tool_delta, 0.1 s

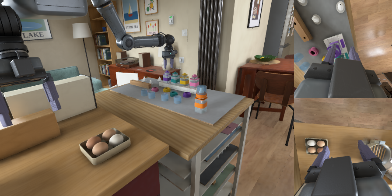R -274 157 350, 23 94 -25, -55 -9 -83, 94. L 154 280 1364, -3 99 12, 96 -1 28, 45. Base. Camera 436, -3 37 93, 100 7 0

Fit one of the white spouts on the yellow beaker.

R500500500 L552486507497505526500
